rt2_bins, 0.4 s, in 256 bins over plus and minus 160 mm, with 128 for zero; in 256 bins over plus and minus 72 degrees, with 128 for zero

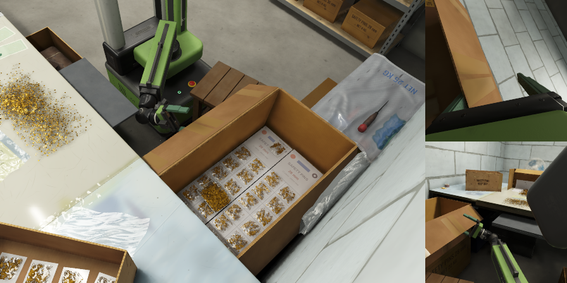R 597 -327 660, 84 32 44, -41 -15 90, 110. Camera 1134 -852 1716, -33 42 -85, 70 71 8

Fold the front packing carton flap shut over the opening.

0 120 128 168 137 105 123 0
